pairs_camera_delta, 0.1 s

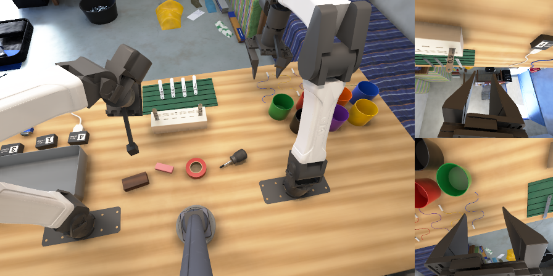R 190 -203 711, -5 55 83, -99 7 -11, 75. L -227 -71 629, -23 -13 96, -97 4 -23, 34. Camera 1429, 0 -51 -86

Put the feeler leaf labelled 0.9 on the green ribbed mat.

L: position x=+25 y=+8 z=-3 rotation rx=+7.1 ry=+1.9 rz=+0.0
